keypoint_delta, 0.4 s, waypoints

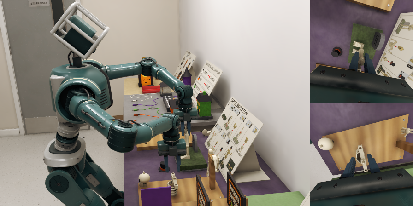R 38 673 1252, 1 100 0, 100 -1 9, 36. L 118 638 1541, -1 100 0, 100 1 8, 17. Base. Camera 775, -2 30 96, 100 5 0

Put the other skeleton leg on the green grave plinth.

L499509499485500501519501503 B500500500
